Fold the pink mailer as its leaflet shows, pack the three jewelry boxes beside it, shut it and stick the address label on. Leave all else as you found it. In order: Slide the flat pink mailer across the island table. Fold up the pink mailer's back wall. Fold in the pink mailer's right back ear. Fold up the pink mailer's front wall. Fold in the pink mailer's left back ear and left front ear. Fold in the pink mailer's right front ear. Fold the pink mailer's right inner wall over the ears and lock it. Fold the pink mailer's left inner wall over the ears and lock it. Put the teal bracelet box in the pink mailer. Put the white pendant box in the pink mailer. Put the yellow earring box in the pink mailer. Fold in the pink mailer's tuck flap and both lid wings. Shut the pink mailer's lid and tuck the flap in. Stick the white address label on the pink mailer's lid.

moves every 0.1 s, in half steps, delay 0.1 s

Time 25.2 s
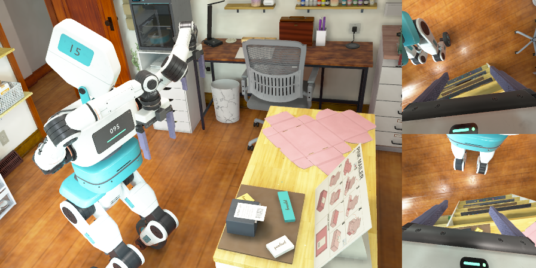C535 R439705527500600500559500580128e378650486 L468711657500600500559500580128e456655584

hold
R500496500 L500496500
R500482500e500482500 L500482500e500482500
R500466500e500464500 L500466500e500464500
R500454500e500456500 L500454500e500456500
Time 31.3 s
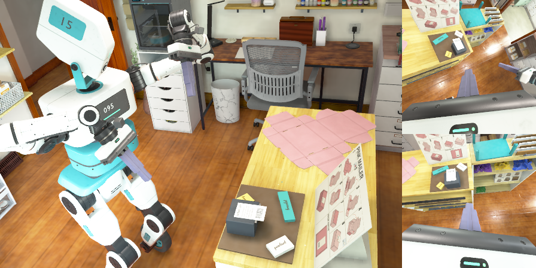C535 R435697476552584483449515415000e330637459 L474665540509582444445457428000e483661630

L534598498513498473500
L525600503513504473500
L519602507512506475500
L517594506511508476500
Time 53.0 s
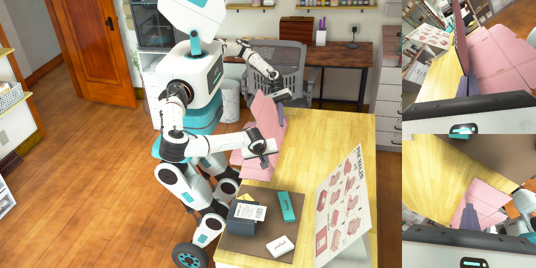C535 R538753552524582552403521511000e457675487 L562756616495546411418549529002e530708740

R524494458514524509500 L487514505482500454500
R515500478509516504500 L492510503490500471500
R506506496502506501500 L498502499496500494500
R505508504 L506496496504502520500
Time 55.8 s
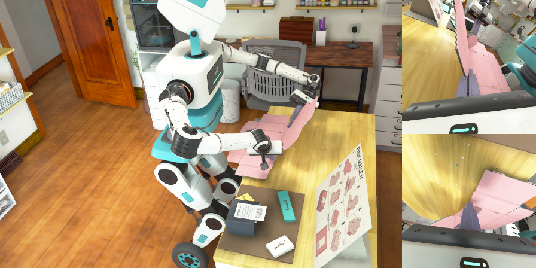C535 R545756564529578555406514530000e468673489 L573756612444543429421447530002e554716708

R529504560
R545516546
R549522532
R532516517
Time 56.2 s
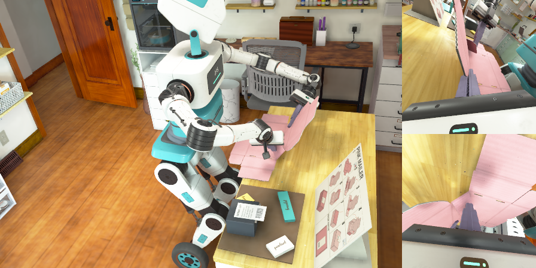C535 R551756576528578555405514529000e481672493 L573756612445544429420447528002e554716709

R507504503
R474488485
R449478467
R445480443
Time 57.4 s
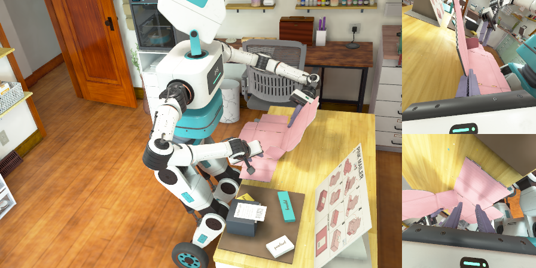C535 R526755564534568565410544501040e441682487 L573756612445544429420447528002e554716709

R428506503499458455500
R427506505500460453500
R426506507500462453500
R430510507502468450500
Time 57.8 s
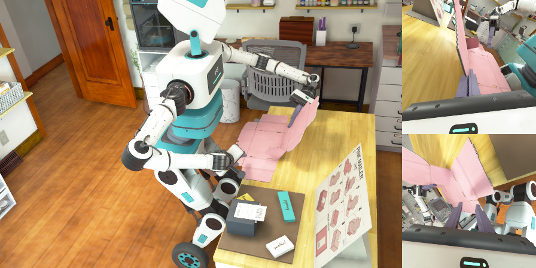C535 R510756565534556575433570478040e425683491 L573756612445544429420447528002e554716709

R435512511504476449500
R448516515507490452500e473498514
R464516516512504457500e489502508
R477516516513512462500e514506493
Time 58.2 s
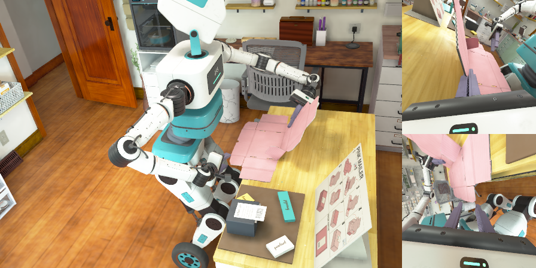C535 R496759567539540583467590472040e415682496 L573756612445544429420447528002e554716709

R491514514514518471500e550504475
R499514511515522478500
R503516512514526480500
R505518513517530477500
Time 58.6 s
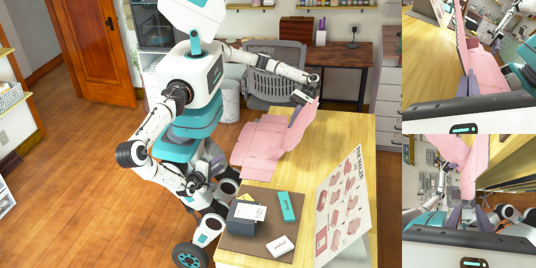C535 R493762570556520580485598486040e425684492 L573756612445544429420447528002e554716709

R507522514519536474500
R506518510513528482500
R503508504
hold
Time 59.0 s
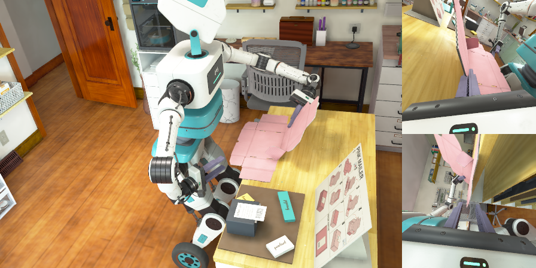C535 R494766573575500567499600500040e445701490 L573756612445544429420447528002e554716709

hold
R516500517e499506502
R534500531e502516505
R540498537e504520506
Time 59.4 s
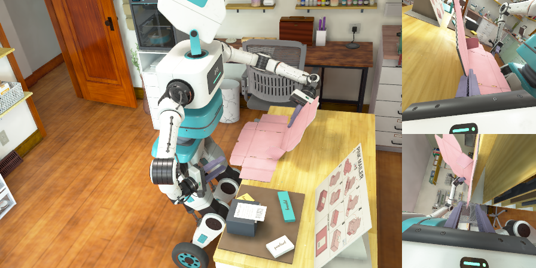C535 R495766574575500566500600500040e445702490 L573756612445544429420447528002e554716709

R537500535500500500485e504520506
R532500531e502518505
R529500527e499518506
R526500524e497516505
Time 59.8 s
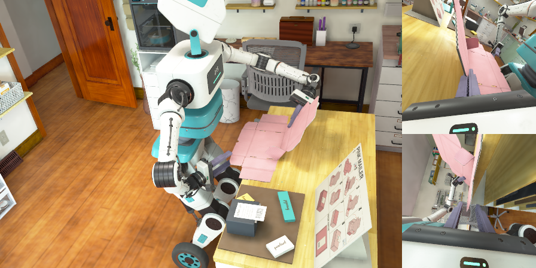C535 R503766581575500566500600501040e446707492 L573756612445544429420447528002e554716709

R524500520e499514506
R516500514e498508504
hold
hold
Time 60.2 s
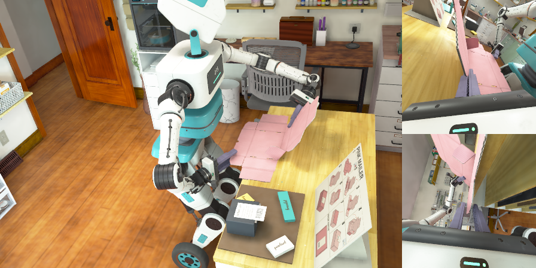C535 R508766587575500566500600500025e446710493 L573756612445544429420447528002e554716709

R499500497500500500475
hold
R500500500
hold
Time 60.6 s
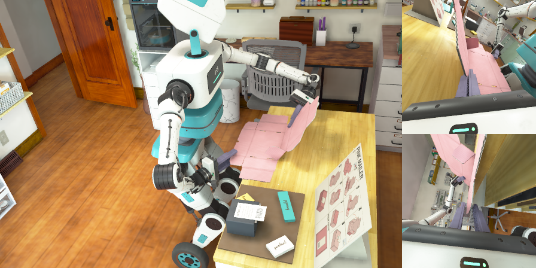C535 R508766586575500566500600500025e446710493 L573756612445544429420447528002e554716709

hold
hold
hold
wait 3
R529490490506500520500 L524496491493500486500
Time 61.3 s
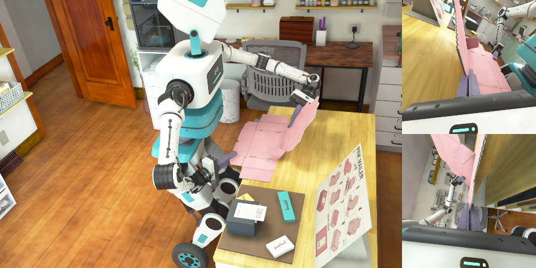C535 R508766586575500566500600500002e446710493 L573756612445544429420447528002e554716709

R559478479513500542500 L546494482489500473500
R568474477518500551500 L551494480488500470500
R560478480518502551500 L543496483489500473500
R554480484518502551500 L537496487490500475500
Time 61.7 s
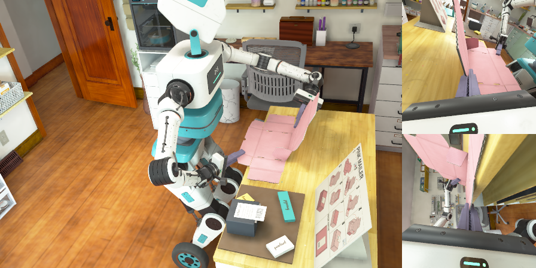C535 R516763584574510567480598507002e445701490 L580755610451547427414459531002e555715707

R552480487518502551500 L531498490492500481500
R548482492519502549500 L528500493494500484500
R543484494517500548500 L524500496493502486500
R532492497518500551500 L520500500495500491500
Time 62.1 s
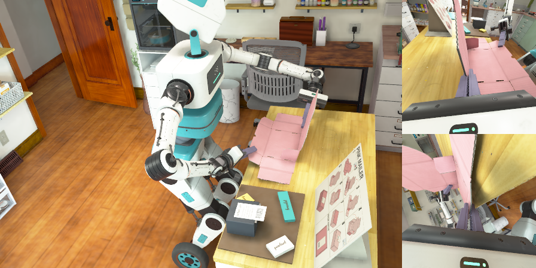C535 R529758580566529569443579520003e445693488 L588754607461551423408478533002e556714705

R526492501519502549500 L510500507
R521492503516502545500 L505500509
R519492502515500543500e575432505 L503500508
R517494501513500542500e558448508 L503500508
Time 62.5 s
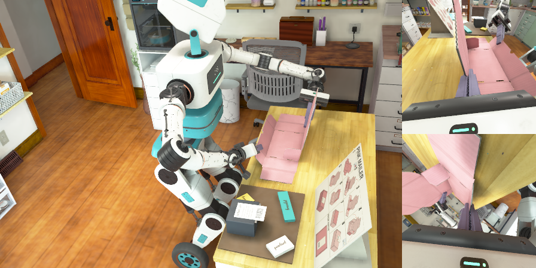C535 R535756580555540573422556528002e459681487 L590754608463551423407482533002e556714706

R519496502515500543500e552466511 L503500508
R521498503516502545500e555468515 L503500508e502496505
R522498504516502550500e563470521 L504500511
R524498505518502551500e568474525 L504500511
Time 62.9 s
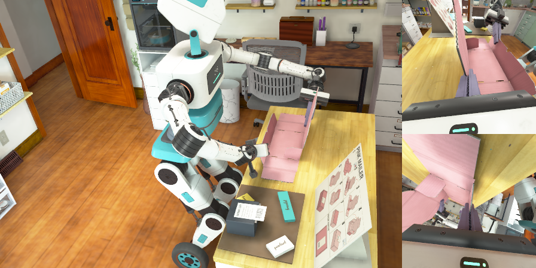C535 R539754580539547579408522532002e471672489 L591754610463551422407482533002e556714707

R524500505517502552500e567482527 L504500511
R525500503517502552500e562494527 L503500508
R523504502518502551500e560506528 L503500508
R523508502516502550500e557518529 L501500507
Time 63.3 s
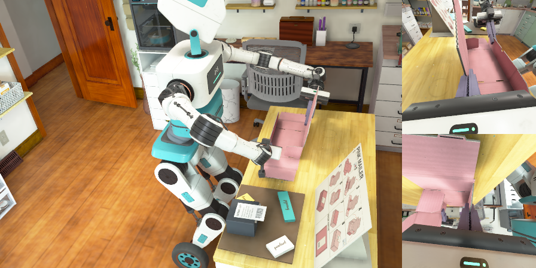C535 R544754581523548585406487533002e485669495 L592754612463551422407482533002e556713707

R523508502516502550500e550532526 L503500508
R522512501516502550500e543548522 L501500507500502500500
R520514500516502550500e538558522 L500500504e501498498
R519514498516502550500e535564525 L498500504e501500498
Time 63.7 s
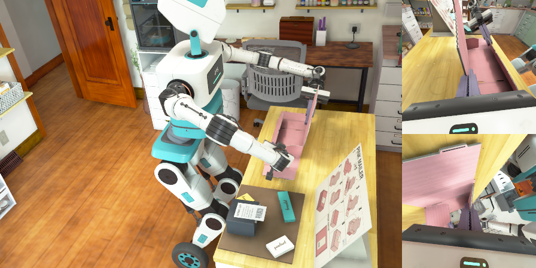C535 R549756581504541591421446527002e497675501 L593754614463551422407483533002e556713708

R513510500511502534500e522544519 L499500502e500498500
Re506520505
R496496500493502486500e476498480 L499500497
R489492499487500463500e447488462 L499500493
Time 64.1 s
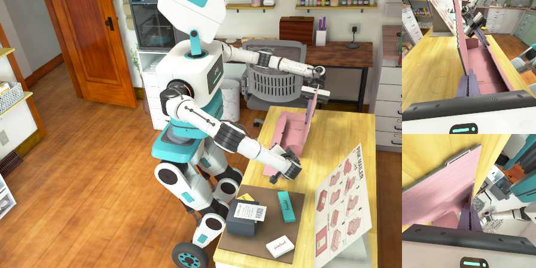C535 R552758581495533594436426522002e501685504 L593754614463551422407483533002e556713708

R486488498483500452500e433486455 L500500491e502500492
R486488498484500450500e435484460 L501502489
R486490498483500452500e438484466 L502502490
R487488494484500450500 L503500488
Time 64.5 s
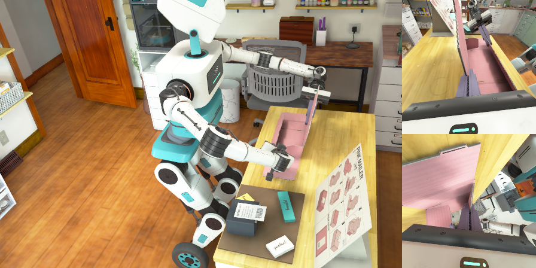C535 R549756581508543590417453530002e488682496 L593754613462551423407482533002e557713707

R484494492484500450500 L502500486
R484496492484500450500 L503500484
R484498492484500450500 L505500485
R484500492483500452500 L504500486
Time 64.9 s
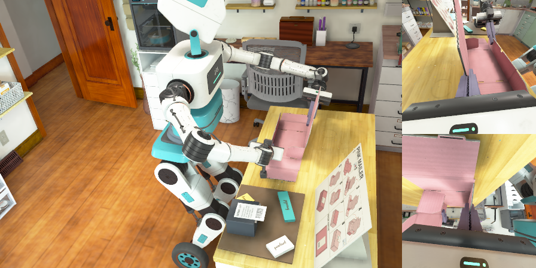C535 R545754579526549583406492534002e474680490 L594754610462551423408482534002e558713704

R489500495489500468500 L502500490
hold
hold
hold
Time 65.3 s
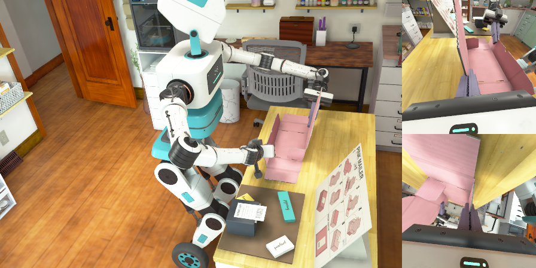C535 R543754578538548579407518533002e465683488 L595754608462551423407482534002e558713702

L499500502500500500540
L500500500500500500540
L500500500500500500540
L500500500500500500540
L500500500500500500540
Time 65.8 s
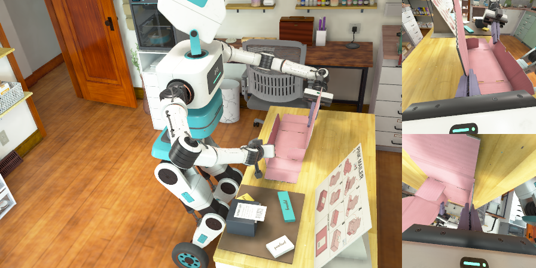C535 R543754578538548579407517533002e465683488 L595754608462551423407482533003e558713702

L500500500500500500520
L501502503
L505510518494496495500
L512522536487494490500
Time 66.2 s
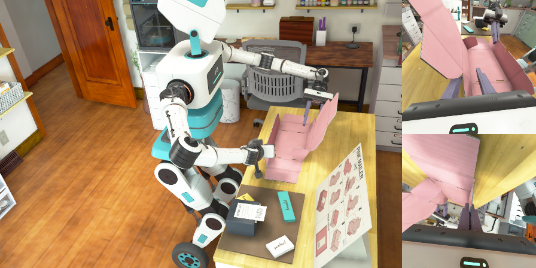C535 R543754578537548579407517533002e465683488 L595755608463551422407483533045e558713702

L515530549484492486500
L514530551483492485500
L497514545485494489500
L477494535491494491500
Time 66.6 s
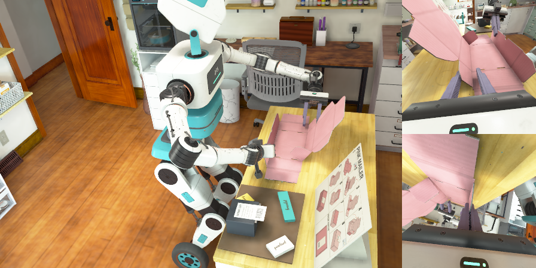C535 R543754578537548579407517533002e465683488 L597761619473544415404496529045e552717711

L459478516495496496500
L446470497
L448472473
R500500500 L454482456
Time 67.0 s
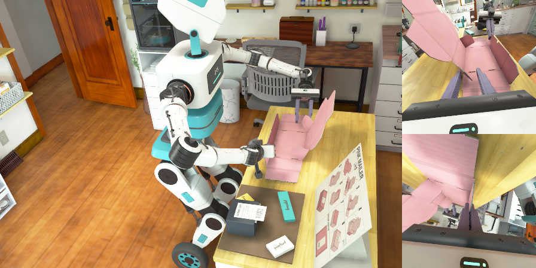C535 R543754578537548579407517533002e465683488 L588756621476543413404500526045e545716722

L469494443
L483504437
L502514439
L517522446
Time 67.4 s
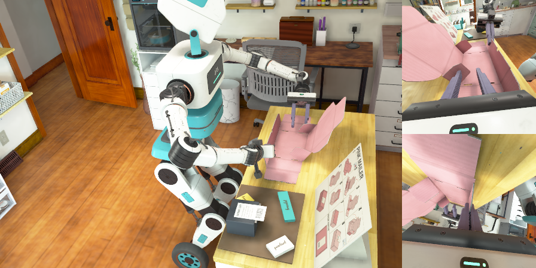C535 R543754578538548579407517534002e465683488 L583755608476542413404500527045e545718721

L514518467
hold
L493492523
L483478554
